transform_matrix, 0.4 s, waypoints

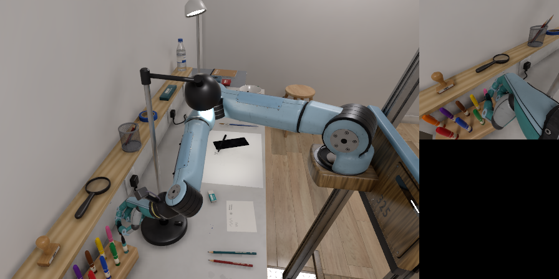R 826 172 160, 55 46 -70, 64 -77 0, 2, tips 18 34 106, 20 57 109, 7 45 63, -10 43 56, -22 42 51. Camera 490 653 808, 13 -83 -55, -99 -16 0
matrix: 0.534 0.641 0.551 0.826 0.450 -0.768 0.457 0.172 0.716 0.004 -0.698 0.160; gripper: 0.002; thumb: 0.018 0.034 0.106; index: 0.020 0.057 0.109; middle: 0.007 0.045 0.063; ring: -0.010 0.043 0.056; little: -0.022 0.042 0.051

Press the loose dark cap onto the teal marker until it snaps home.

matrix: 0.535 0.641 0.551 0.827 0.448 -0.768 0.458 0.169 0.717 0.002 -0.698 0.135; gripper: 0.000; thumb: 0.017 0.038 0.103; index: 0.020 0.049 0.104; ring: -0.010 0.042 0.056; little: -0.021 0.042 0.051
